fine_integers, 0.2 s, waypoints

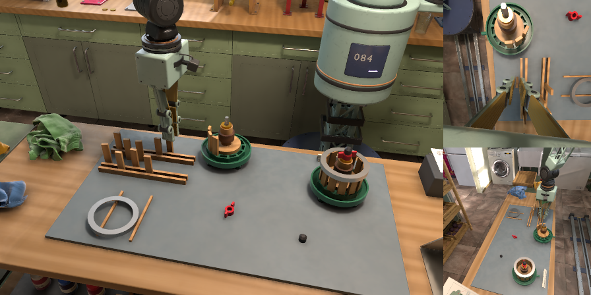R 583 -561 93, 0 0 -100, 98 -19 0, 14. Camera 1368 -293 687, -77 -12 -62, -17 99 1
58336,-56051,9297,-24221,-20003,-59,1399

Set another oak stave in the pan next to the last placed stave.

58346,-56041,8908,-24243,-20005,-58,1400
